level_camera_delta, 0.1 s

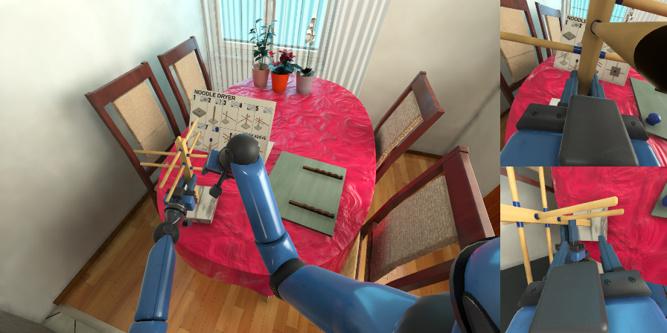R -110 513 490, -42 79 45, 89 45 3, 52. L -219 615 562, 12 -2 99, 99 0 -12, 23. Base. Head -14 45. Camera 782, 0 70 71, 100 0 0

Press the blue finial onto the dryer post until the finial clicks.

R534540505502497489500 L500500500500500500477 B500500500
